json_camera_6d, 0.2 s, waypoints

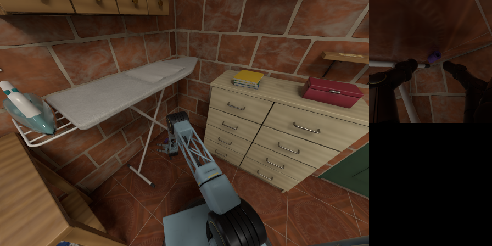R -169 266 1356, -24 4 97, -97 -6 -23, 49, tips 0 -37 176, 30 125 157, 0 35 178, -30 125 157. Base. Head -15 41. Camera 1174, 0 -76 -65
{"arm": {"position": [-0.169, 0.266, 1.356], "rotation": [-0.044, 0.997, -0.057, -0.971, -0.056, -0.234], "gripper": 0.049, "thumb": [0.000, -0.037, 0.176], "index": [0.030, 0.125, 0.157], "middle": [0.000, 0.035, 0.178], "ring": [-0.030, 0.125, 0.157]}, "base": [0.000, 0.000, 0.000], "head": [-0.268, 0.708]}

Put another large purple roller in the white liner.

{"arm": {"position": [-0.181, 0.257, 1.374], "rotation": [-0.073, 0.996, -0.054, -0.978, -0.082, -0.190], "gripper": 0.049, "thumb": [0.000, -0.038, 0.176], "index": [0.030, 0.125, 0.157], "middle": [0.000, 0.035, 0.178], "ring": [-0.030, 0.125, 0.156]}, "base": [0.000, 0.000, 0.000], "head": [-0.268, 0.708]}
